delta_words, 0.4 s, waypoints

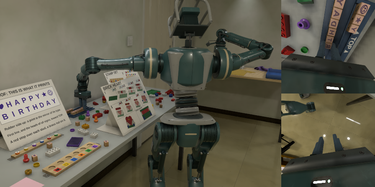R 551 290 1862, -1 100 1, -9 -1 100, 31. L -384 598 1754, -1 100 -1, -88 0 47, 19. Base. Camera 633, 1 27 96, 100 -2 0

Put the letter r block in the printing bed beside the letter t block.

R right 0 L left 1 down 2 near 3 close 9 B500500500
